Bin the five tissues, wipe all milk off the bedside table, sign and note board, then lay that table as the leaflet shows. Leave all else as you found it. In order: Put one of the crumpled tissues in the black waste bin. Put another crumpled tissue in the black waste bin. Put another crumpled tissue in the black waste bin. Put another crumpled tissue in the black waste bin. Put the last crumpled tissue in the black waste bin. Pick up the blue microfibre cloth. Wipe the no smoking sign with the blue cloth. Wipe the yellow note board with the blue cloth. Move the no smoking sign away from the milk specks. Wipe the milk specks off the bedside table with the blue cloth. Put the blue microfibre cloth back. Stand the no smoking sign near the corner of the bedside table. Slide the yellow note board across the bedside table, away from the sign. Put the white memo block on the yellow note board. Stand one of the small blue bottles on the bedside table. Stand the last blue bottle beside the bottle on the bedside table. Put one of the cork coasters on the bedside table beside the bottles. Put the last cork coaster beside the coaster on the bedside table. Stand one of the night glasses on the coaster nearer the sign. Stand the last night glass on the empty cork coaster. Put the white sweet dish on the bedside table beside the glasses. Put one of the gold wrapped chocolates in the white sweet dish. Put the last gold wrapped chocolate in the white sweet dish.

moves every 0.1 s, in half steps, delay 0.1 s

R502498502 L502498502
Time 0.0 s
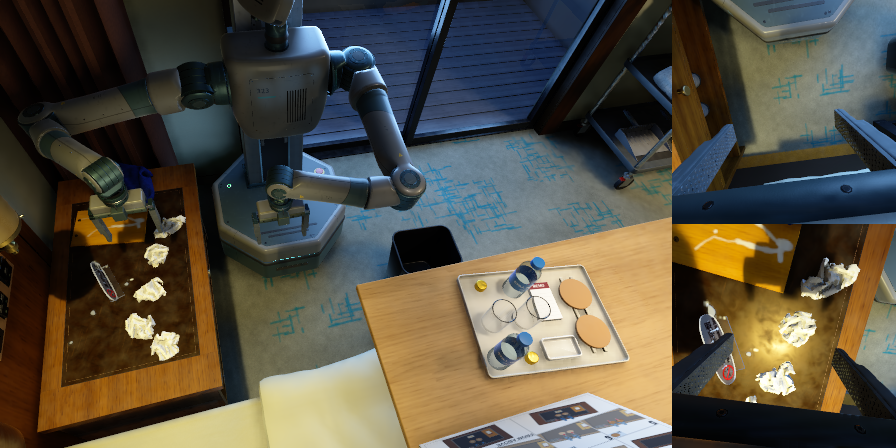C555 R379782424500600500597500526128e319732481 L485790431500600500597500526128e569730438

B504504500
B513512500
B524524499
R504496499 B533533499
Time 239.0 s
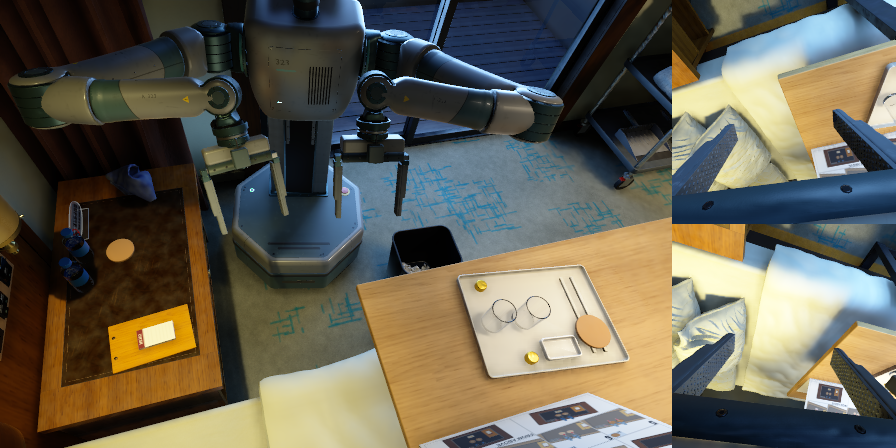C555 R480699383525581447590500544124e378653418 L541699394507585448599500513124e620649432

B492499523
B498499511
B505499510
B514498521
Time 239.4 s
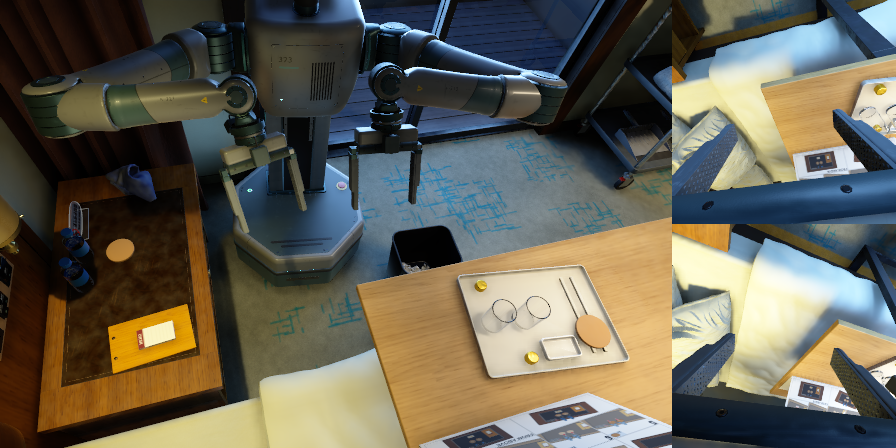C555 R486698384528581449588500548124e383653413 L547699398509585448598500518124e624649439

B523496537
B531495551
B538495561
B542495569
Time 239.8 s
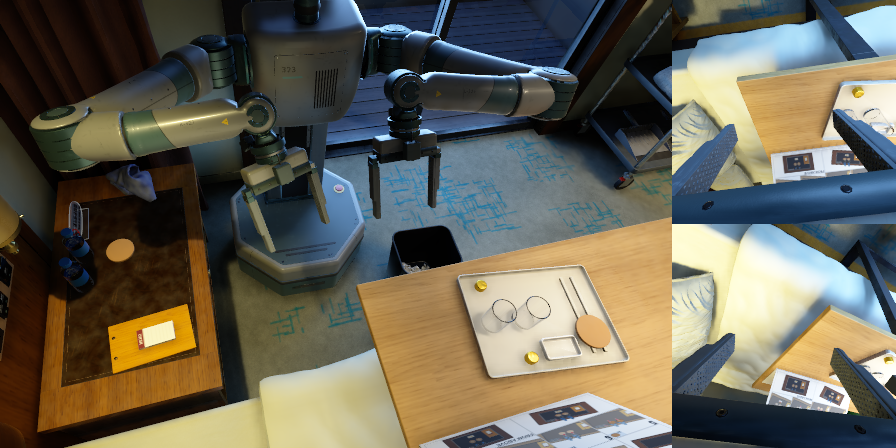C555 R506699372535581453580500560124e400653386 L564699393517585450595500532124e635649446

B544494573
B544494573
B542495569
B537496561
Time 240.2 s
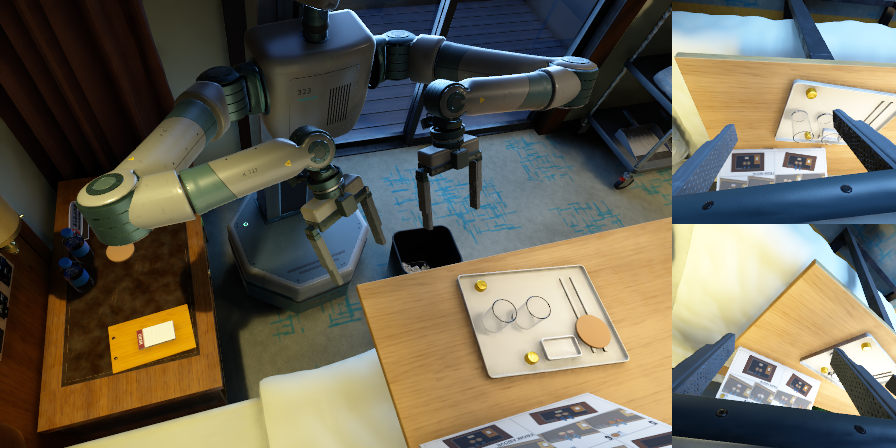C555 R540699359544581462566500575124e433653351 L592699392527585455586500551124e650649459

B531496551
B522496538
B513498523
R495496503
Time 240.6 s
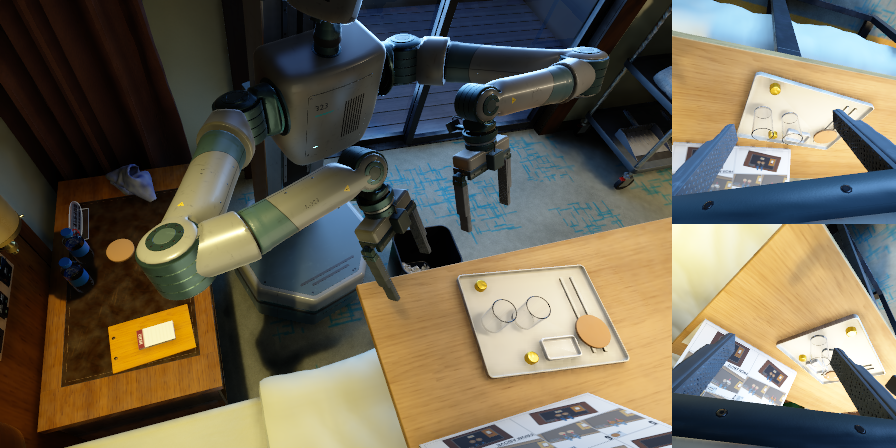C555 R560699355548581467556500583124e454653335 L608699394532585458580500561124e657648467

hold
hold
hold
hold
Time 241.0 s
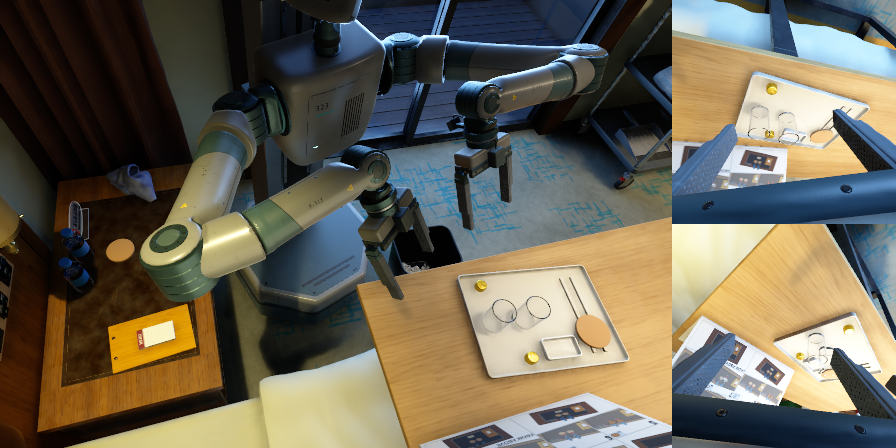C555 R559698355549581467556500583124e454653335 L607699395532585458579500561124e657649467

hold
hold
hold
L518506489502496502500
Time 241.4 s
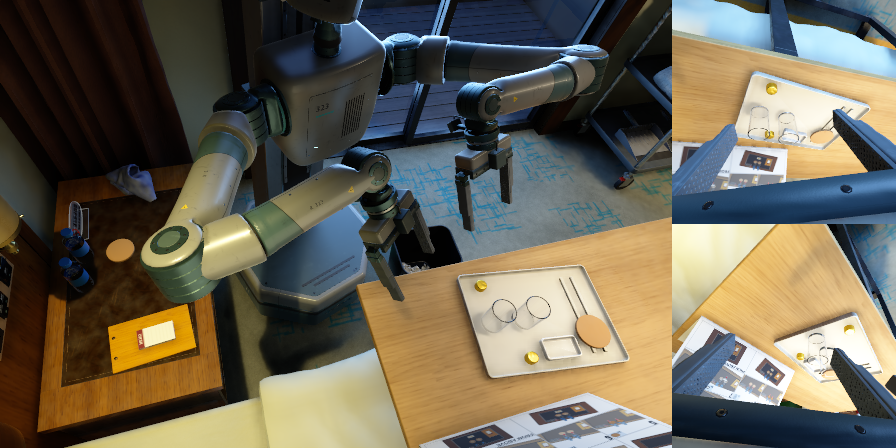C555 R560699355548581467556500583124e454653335 L608699395532585458579500561124e657649467

L543514473503492505497
L573526456505486507500
R504500501500500500495 L591532443505482507500
R520504500502502502500 L603536437506480509500
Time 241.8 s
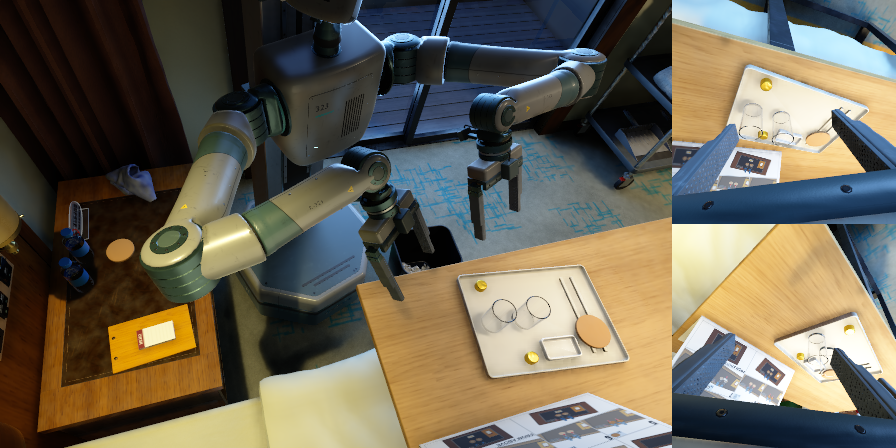C555 R560699355548581467556500583119e454653335 L617703388531588463575501566121e659654468

R543510499505504507492 L605538433506480509497
R572518496508508512500 L608538432506478509500e501532484
R594524496512510514491 L610540432506478509500e496524477
R607526495513512517500 L610538430506478509500
